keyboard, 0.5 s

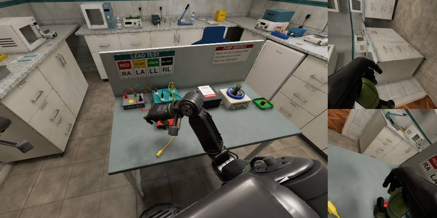R -36 452 339, -11 99 12, -92 -15 38, 14, tips 17 26 106, 17 68 108, 6 43 74, -10 40 66, -21 39 60. L -548 356 207, -69 71 -13, 18 0 -98, 47, tips 15 -4 123, 15 -89 124, 6 -43 74, -10 -40 66, -22 -39 59. Base. Camera 557, 0 71 70, 100 0 0

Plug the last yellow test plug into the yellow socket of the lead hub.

R> d26 f38 s59 k15 e12 j1 L> x1
